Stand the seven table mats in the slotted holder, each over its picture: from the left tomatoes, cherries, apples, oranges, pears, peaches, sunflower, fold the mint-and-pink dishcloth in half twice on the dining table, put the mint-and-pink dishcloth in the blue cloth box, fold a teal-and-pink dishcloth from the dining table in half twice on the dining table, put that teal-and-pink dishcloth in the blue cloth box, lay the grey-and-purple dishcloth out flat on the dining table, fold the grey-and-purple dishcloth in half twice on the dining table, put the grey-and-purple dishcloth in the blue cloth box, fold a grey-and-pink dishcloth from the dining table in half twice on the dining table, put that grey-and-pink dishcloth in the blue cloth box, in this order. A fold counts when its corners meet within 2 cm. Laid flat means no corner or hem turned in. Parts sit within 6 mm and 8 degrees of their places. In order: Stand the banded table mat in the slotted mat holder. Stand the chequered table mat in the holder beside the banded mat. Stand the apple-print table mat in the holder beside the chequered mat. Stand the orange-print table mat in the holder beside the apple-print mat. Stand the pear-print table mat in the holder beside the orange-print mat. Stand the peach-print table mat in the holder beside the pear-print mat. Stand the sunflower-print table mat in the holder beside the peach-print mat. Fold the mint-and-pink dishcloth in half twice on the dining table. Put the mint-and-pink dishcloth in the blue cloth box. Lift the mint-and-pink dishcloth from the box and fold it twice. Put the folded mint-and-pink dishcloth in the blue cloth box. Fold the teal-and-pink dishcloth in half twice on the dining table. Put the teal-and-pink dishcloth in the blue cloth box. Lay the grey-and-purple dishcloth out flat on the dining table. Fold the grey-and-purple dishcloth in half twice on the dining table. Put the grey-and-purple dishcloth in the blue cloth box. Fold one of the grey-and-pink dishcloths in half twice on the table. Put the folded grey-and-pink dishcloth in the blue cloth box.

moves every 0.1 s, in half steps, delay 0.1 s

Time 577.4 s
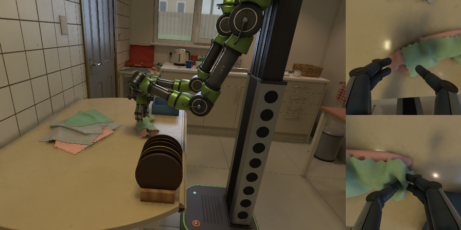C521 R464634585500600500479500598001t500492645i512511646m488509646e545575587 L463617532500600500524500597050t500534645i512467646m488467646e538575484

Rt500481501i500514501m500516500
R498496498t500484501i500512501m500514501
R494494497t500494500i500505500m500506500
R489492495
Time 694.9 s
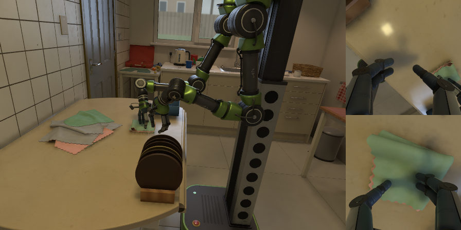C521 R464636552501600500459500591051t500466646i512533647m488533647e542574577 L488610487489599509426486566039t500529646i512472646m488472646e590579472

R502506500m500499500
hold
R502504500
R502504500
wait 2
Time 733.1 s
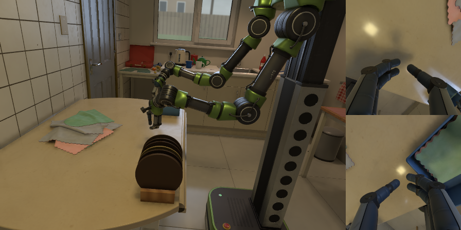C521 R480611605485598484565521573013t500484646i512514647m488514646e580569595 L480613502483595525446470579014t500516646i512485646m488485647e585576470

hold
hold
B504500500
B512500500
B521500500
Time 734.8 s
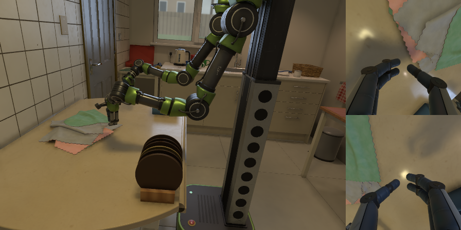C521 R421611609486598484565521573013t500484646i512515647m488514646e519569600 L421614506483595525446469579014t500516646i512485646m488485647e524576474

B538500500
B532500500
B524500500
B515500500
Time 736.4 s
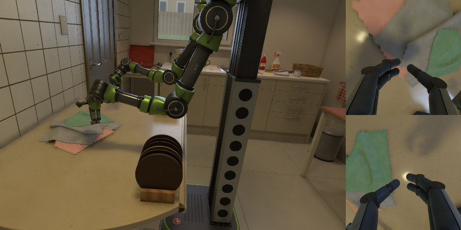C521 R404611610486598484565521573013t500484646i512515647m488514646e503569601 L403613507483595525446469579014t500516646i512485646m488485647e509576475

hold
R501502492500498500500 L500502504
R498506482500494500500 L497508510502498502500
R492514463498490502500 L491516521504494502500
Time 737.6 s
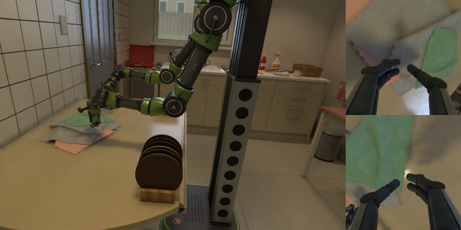C521 R397622587488597478547525585014t500484646i512515647m488514646e497566595 L397625520475592530441461570014t500516646i512485646m488485647e507575478

R485536438496484502500 L499526508
R489536454496488502500 L502526502
R496534469498492502500 L502526502
R500532486 L502522500
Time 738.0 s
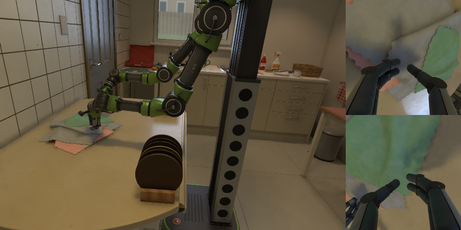C521 R395628579489596475540527587014t500484646i512515647m488514646e492563593 L397629521473591531440459569014t500516646i512485646m488485647e507575479

R503534492 L502520500
R502532498 L502514500
R502528500 L502512498
R502520500 L502510498
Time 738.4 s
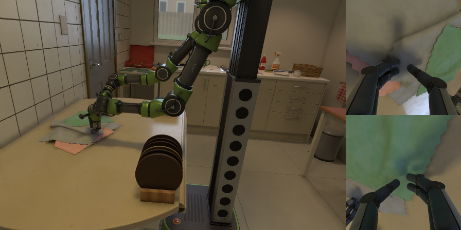C521 R395633578489596475539528588014t500484646i512515647m488514646e490561593 L396633521473591531440459569014t500516646i512485646m488485647e507575479

R502516500 L502508498
R502512498 L502508500
R502510498 L502508500
R502508498 Li500499501
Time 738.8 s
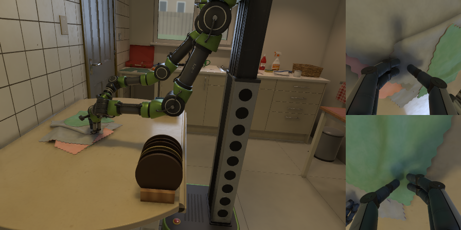C521 R395637578489596475539528588014t500484646i512515647m488514646e489561593 L396634521473591531440459569014t500516646i512486646m488485647e506575479

R502504500 L502504500
hold
Ri500501500 Lm500499500
Li500498501
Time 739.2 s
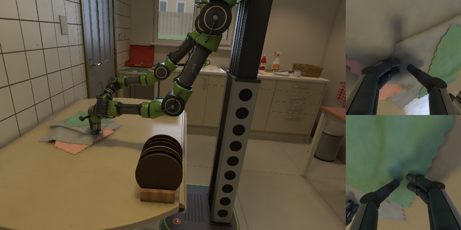C521 R395637578489596475539528588013t500484646i512514646m488514646e489560594 L397635521473591531440459569013t500516646i512486646m488486646e506575479

Rm500502501
Li500497501m500498501
Ri500502501
R508500501
R514500502 Lm500498501
R527502507
R539502511i500502501m500503501 Li500497502
R551502514
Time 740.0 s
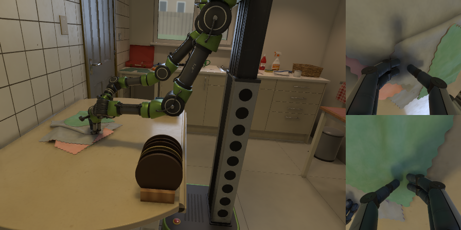C521 R397637579489596475539528588013t500484646i512514646m488514646e493563593 L396635521473591531440459569013t500516646i512486646m488485647e506575479

R558502517 Li500496502m500498501
R564502518i500503501
R564502518500502500500 Li500496501
R567502516m500503501
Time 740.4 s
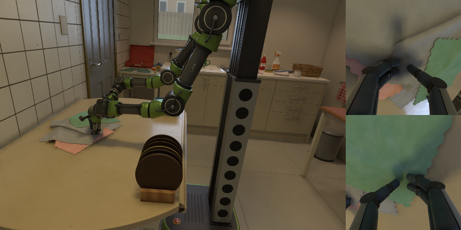C521 R406637581488596475539528588013t500484646i512514647m488514646e504570593 L396635521473591531440459569014t500516646i512485647m488485647e506575479

R567502516500504498500
R567502512500506498500 Lm500498500
R566502506500508498500m500504501
R566502500498508500500
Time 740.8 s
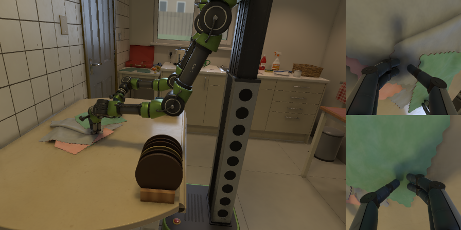C521 R418637584488596476542527586014t500484646i512515647m488515646e515575592 L396635521473591531440459569014t500516646i512485647m488485646e506575479

R567502498498510500500
R569502496500510500500 Li500496501
R567502494500512498500 Lm500498501
R568502490500512498500
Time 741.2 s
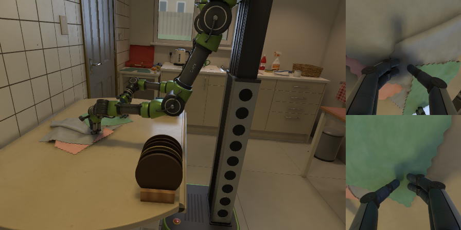C521 R427637584486596476546528584014t500484646i512515647m488515646e528579589 L396635521473591531440459569014t500516646i512485647m488485646e506575479

R566502488500514498500
R566502484502514498500
R567502482502514498500m500502501 Lm500498501
R565502480502514498500
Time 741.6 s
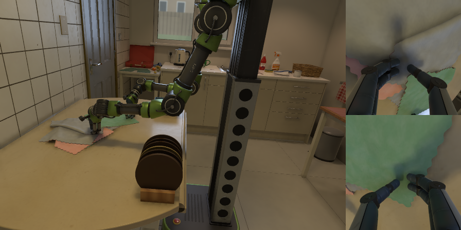C521 R438637582485596478553527580014t500484646i512515647m488516647e541581585 L396635521473591531440459569014t500516646i512485646m488485646e506575479

R563502477502516498500
R557504479502516498500
R553502480502514498500
R540502485500510498500i500502500
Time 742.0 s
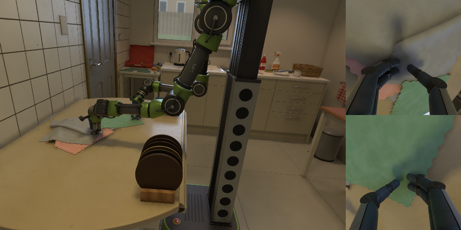C521 R448637578484597481560525576014t500484646i512515647m488515647e553581582 L396635521473591531440459569014t500516646i512485646m488485647e506575479

R529502489500506498500m500502501
R515502494500504498500 Lm500498501
R508502497
hold
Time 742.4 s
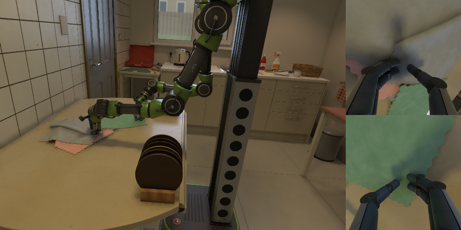C521 R452637577484597482563524573014t500484646i512516646m488515647e556581582 L396635521473591531440459569014t500516646i512485646m488485647e506575479

hold
R508502497
R513502494500502500500i500501501
R524502487500504498500
R535502480502506498500
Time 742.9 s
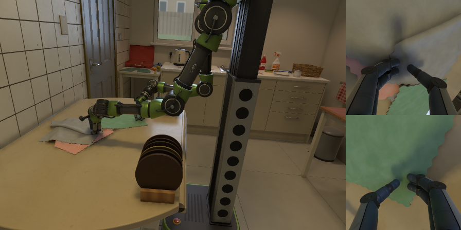C521 R453637576484597482564524573014t500484646i512515646m488515647e558580581 L396635521473591531440459569014t500516646i512485646m488485647e506575479

R548502474502506498500
R554502470502508498500
R556502467502508498500
R556502467502508496500
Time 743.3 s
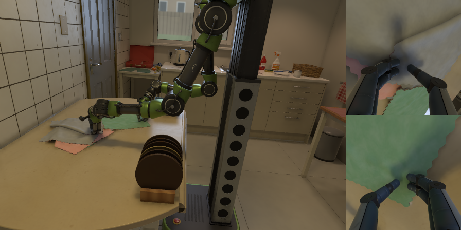C521 R460637572484597484567523571014t500484646i512515647m488515647e567579581 L396635521473591531440459569014t500516646i512485646m488485647e506575479

R555502464502506496500
R555502462502506496500
R553502462502506498500
R553502460
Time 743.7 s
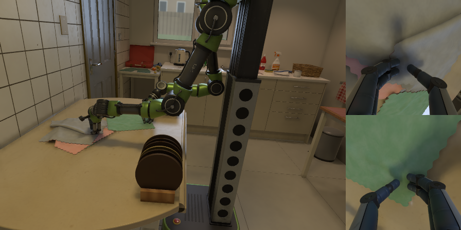C521 R469637566485598486570520568014t500484646i512515647m488515647e576576583 L396635521473591531440459569014t500516646i512485646m488485647e506575479

R551502458500504498500 L502500498
R549504458500504498500 L502496498
R545502461500504498500 L502488498i500496502
R543502465500502498500 L502480498
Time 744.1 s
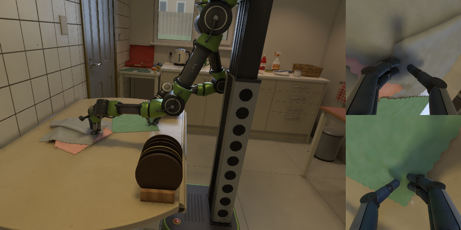C521 R478637558486598488572519567014t500484646i512515647m488515647e583574589 L396634521473591531440459569014t500516646i512485647m488485647e506575479

R533502474500502498500 L508470499498500498500
R524502481 L516462498495502495500m500501500
Ri500501501 L532456498491508493500i500501499
R509502495 L547454496485512490500i500503498
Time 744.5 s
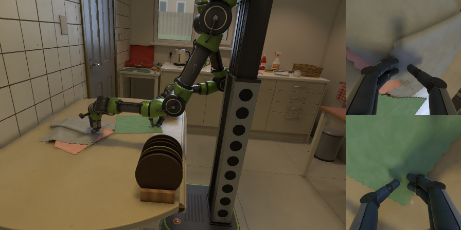C521 R482637555487598488573518566014t500484646i512515647m488515647e585572593 L398629521475592529440461570016t500516646i512482648m488484647e508576479

L557454495483516488500
L559454493482516486500
L559456493482516486500i500501500
L555458493484514486500
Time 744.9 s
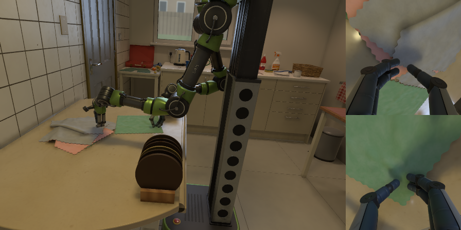C521 R482637554487598488573518566014t500484646i512515647m488515647e585572593 L409621520485597521445474580014t500516646i512485646m488485647e512577479

L545466495487512488500
Ri500502500 L533476496491510493500
L518486498495506495500
hold
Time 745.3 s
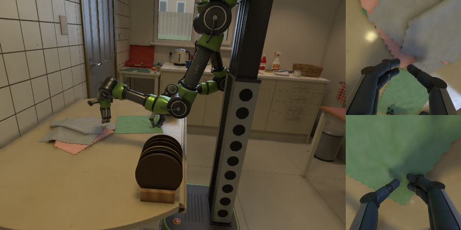C521 R482637554487598488573518566014t500484646i512515647m488515647e585572593 L415616519490598516449482584014t500516646i512485647m488485647e513577479

hold
hold
hold
L502498500 B496500500
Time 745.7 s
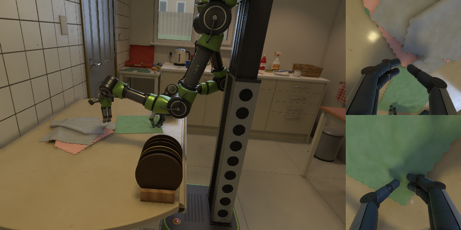C521 R482637554487598488573518566014t500484646i512515646m488515647e585572593 L415616519491598515449483584014t500516646i512485647m488485647e513577479

B483500500
B467500500
B455500500
B453500500
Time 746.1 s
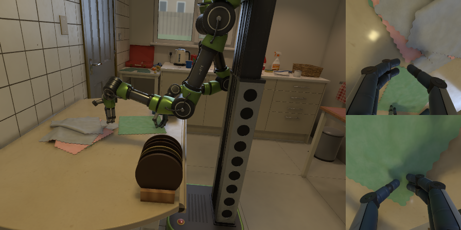C521 R493638554487598488573518566013t500484646i512514646m488514646e597572593 L426616518492599515449483584014t500516646i512485647m488485647e525577478

Rm500504502 B460500500
Ri500502501m500504501 B475500500
Ri500499500
R486506500m500502501
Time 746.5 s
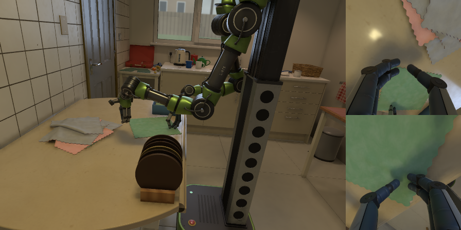C521 R507637553486598488573518566016t500484646i512516647m488517647e609572592 L440615517490598515449482584014t500516646i512485647m488485647e536577477

hold
Rm500501501
Rm500501501
hold
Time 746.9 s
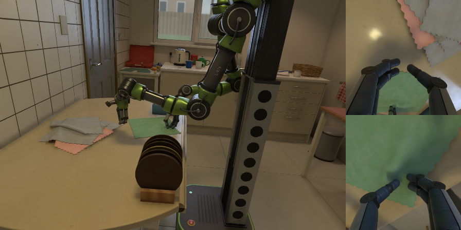C521 R505637553487598488573518566014t500484646i512515646m488515647e608572592 L438616517491598515449483584014t500516646i512485647m488485647e536577477

hold
hold
hold
hold
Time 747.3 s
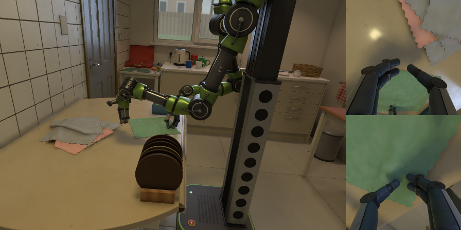C521 R505637553487598488573518566014t500484646i512514646m488515647e608572592 L438616517491598515449483584014t500516646i512485647m488485647e536577477

hold
Ri500501500m500502500
R502498500 Lt500503500i500497500m500497499
R500494500 L503500504t500511500i500489500m500489499
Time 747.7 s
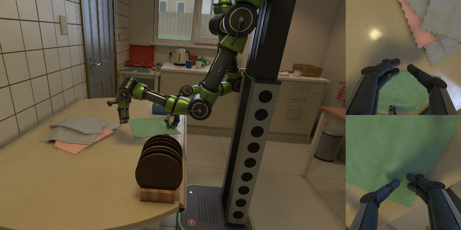C521 R505638553487598488573518566014t500484646i512514646m488515646e608572592 L438616517491598515449483584015t500517646i512485647m488485647e536577477

R500490500m500502501 L507502511500502500500t500519500i500481500m500481500
R500480500m500501501 L513504522498502500500t500517500i500482500m500482500
R502472500500498500500m500499500 L520504533496504500500
R498466504502490500500 L525506541496504498500
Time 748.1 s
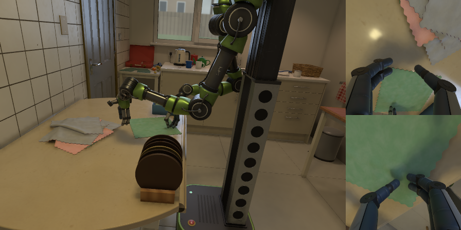C521 R505635553487598488573518566015t500484646i512515646m488517647e608572592 L440617520492599514450484585052t500535646i512466647m488466647e536577478

R495468507504480498500 L527508546496506498500
R493476511504470498500 L527508546496506498500t500501500
R492484513506462499500 L527508546496506498500
R490490515506458499500 L526508548496506498500
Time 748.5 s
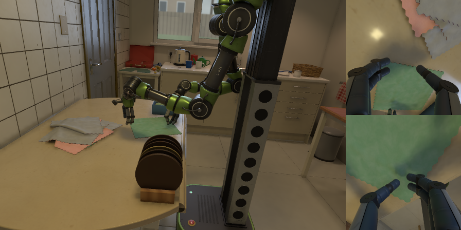C521 R504630555490599489560515579014t500484646i512515646m488516647e606574588 L445618529494599511453487587055t500537646i512464647m488464646e537577480

R492494515506456499500 L528508548496506498500
R490494517506458499500 L528508548496506498500
R492494515506458497500 L529508546496506500500
R492494515508458497500 L527508546496506498500
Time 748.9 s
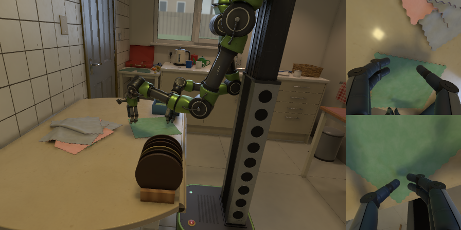C521 R502630557493599490541512591014t500484646i512515646m488516647e600576584 L449620536495599509456490589055t500537646i512464647m488464646e538577482

R492494515508458497500 L527510546496506498500
R492494515506458499500 L527510546494506497500
R492494517506458499500 L527512544494508497500
R492494515506456497500 L524510537494508499500
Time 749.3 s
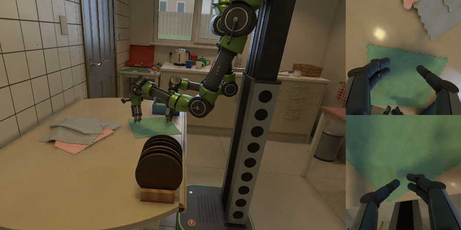C521 R501629560496600493517508598014t500484646i512515646m488516647e592578582 L453622544497600506459493591055t500537646i512464647m488464646e538577485

R492494515508456497500 L522512531496508498500
R490494515508458497500 L523514527496508498500
R492494515506458499500 L521514525494510497500
R492494515506460499500 L521514525494510497500
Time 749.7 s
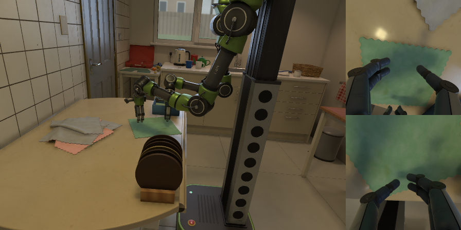C521 R499628563498600496491503600014t500484646i512515646m488516647e585580582 L457624549499600503464496593055t500537646i512464647m488464646e538577487

R494494513506460499500 L519514524494510499500
R495494511506468499500 L516512520496508500500
R497496508504476498500 L510508513496506500500
L507504507
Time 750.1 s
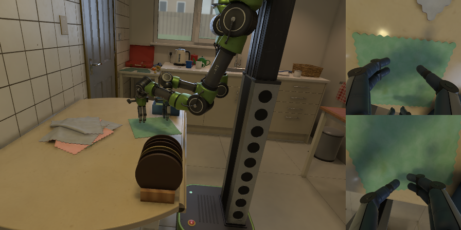C521 R498627566499600499471500596014t500484646i512515646m488516647e579581582 L459627553500600500468500595055t500537646i512464647m488464646e537576489

R500498500
hold
L502498498
hold
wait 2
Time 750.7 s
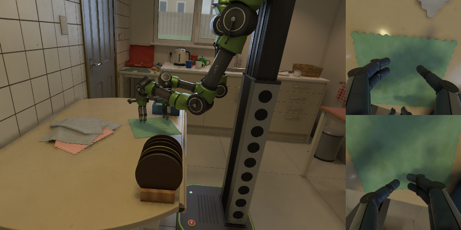C521 R498627566500600500469500595014t500484646i512515646m488516647e578581582 L460627553500600500469500595055t500537646i512464647m488464646e537576489

R502502500t500492500i500507500m500507500 L502502498
R502506500t500484500i500516500m500515500 L502506498
R502512498t500480500i500520500m500519500 L502512498
R502516498502498500500i500515500 L500516498
R502520498 L502520498
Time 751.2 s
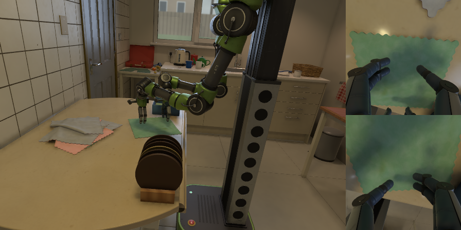C521 R498629566500600500469500595050t500465646i512533647m488532647e578581582 L460629553500600500469500595055t500537646i512464647m488464646e537576489

R502522500 L502522498
R500522500 L502522500
R502522500 L502522500
R502522498502500500500 L502522500
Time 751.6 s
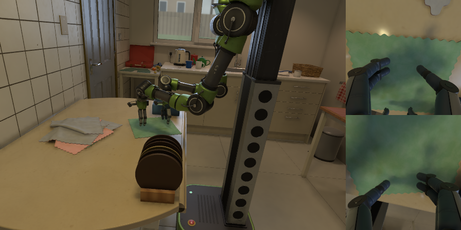C521 R498633566500600500469500595056t500463646i512536646m488535647e579581582 L460633553500600499469501595055t500537646i512464647m488464646e537576489

R502522498 L500522498
R500520498 L500520498500500498500
R502516498 L500516498
R500510500 L502510498
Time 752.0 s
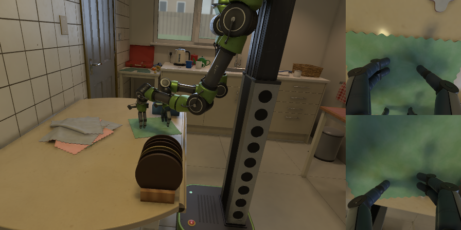C521 R498636566500600501468499595056t500463646i512536646m488535647e579581582 L460636553501600500469501595055t500537646i512464647m488464646e537576489

R502508500 L502508498
R502508500 L502506498
R502506498 L502506500
R502504498 L502504500
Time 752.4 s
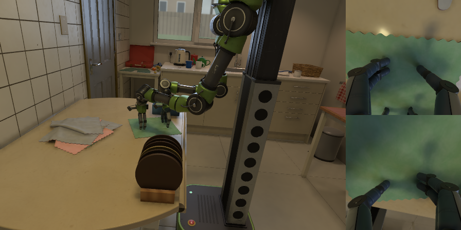C521 R498638566500600501469499595056t500463646i512536646m488536647e579581582 L460638553501600500469501595056t500537646i512464647m488464646e537576489

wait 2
Rt500505500i500495500m500495500 Lt500495500i500505500m500505500
hold
Rt500505500m500495500 Lt500495500
Rt500505500i500495500m500494500 Lt500495500i500505500m500505500
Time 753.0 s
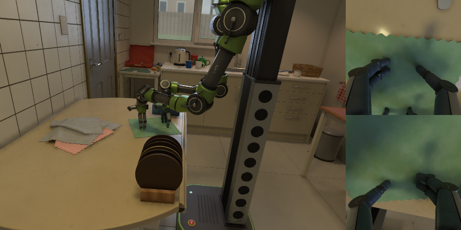C521 R498638566500600501469499595050t500466646i512533647m488533647e579581582 L460638553501600500469500595050t500534646i512467647m488467647e536576489

Rt500505500i500495500m500494500 Lt500495500i500505500m500505500
Rt500505500i500495500m500494500 Lt500495500i500505500m500505500
Rt500506500i500495500m500494500 Lt500495500i500505500m500505500
Rt500506500i500495500m500494500 Lt500495500i500505500m500505500
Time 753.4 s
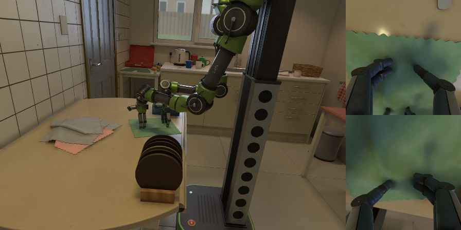C521 R498638566500600501468499595041t500470646i512528647m488527647e579581582 L460638553501600500469500595041t500529646i512471647m488472647e536576489

Rt500506500i500495500m500494500 Lt500495500i500505500m500505500
Rt500506500i500495500m500494500 Lt500494500i500505500m500505500
Rt500506500i500495500m500494500 Lt500494500i500505500m500505500
Rt500506500i500495500m500494500 Lt500494500i500505500m500505500
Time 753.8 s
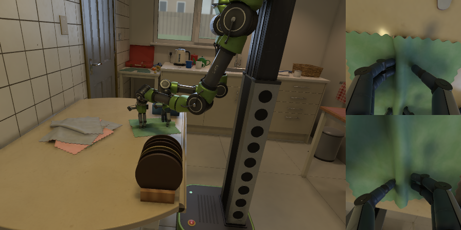C521 R498638566500600501468499595029t500476646i512522647m488521647e579581582 L460638553501600500469500595030t500524646i512476647m488477647e536576489

Rt500506500i500495500m500494500 Lt500494500i500505500m500505500
Rt500506500i500495500m500494500 Lt500494500i500505500m500505500
Rt500506500i500495500m500494500 Lt500494500i500505500m500505500
Rt500506499i500495500m500494499 Lt500494500i500505500m500505500
